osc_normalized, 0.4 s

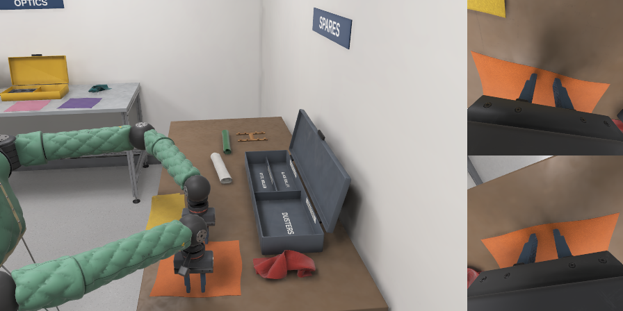R 844 -307 819, 0 1 -100, -100 3 0, 33. L 851 -72 820, 0 0 -100, 100 -3 0, 33. Base. Camera 928 -1254 1686, 4 91 -42, 100 -5 -2

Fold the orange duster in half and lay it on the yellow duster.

[-0.004, 0.001, -0.037, 0.000, 0.000, 0.000, 0.40, -0.001, -0.003, -0.040, 0.000, 0.000, 0.000, 0.39, 0.000, 0.000, 0.000]
